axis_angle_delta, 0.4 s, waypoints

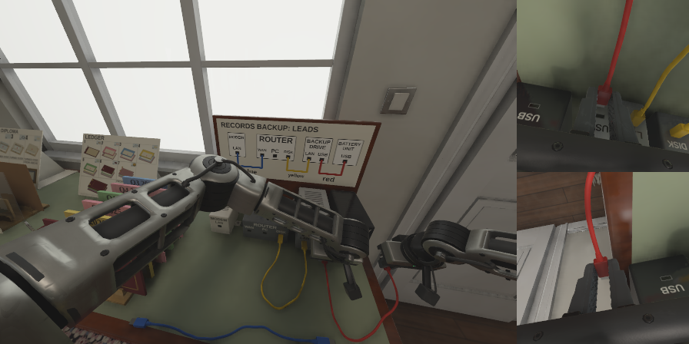R 522 -219 50, 36 8 -93, -21 98 0, 15. L 485 -51 50, 41 7 -91, -16 99 0, 15. Base. Camera 125 30 521, 82 29 -50, 33 -94 0

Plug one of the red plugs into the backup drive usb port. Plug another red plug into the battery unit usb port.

right position: 0.0 0.0 0.0; gripper: 0.0
left position: 2.1 1.0 0.0; rotation: -0.82 -0.23 -0.53 0.1; gripper: 0.0
base: 0.0 0.0 0.0
